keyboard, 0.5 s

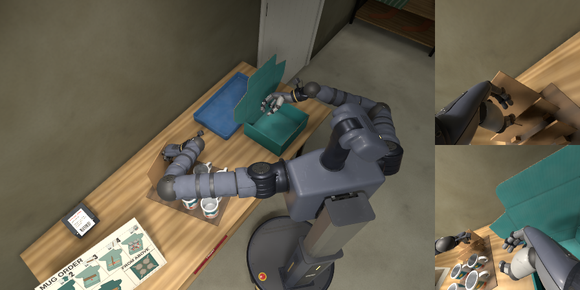R 163 1138 919, -67 48 -56, -52 22 82, 24, tips 15 27 124, 24 66 125, 6 66 125, -10 40 66, -22 40 59. L -301 1312 773, -29 95 -15, 90 21 -39, 16, tips 15 -31 124, 24 -62 125, 6 -63 125, -10 -40 66, -22 -39 59. Base. Camera 1451, -5 84 54, 100 6 0

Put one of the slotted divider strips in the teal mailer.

R> a21 r3 w11 k11 e13 j2 L> f6
